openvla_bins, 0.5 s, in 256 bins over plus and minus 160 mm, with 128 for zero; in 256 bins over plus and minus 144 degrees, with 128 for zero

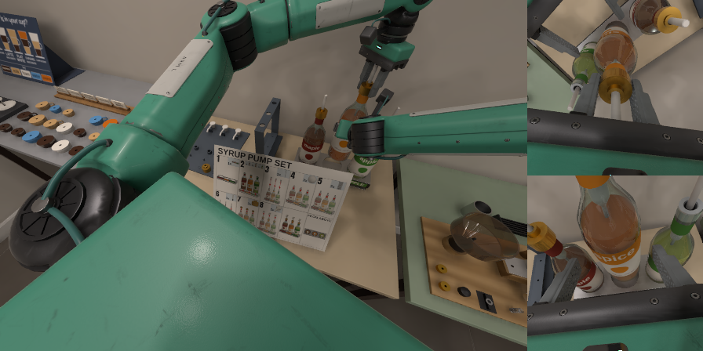R 278 -141 589, 26 -28 92, 95 27 -18, 90. L 295 -247 535, 1 58 81, -38 -75 54, 37. Base. Head 35 54. Camera 691, 0 -58 -82

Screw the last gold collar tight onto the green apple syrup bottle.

120 147 114 128 128 128 209 128 128 128 128 128 128 62 128 128 128 128 128
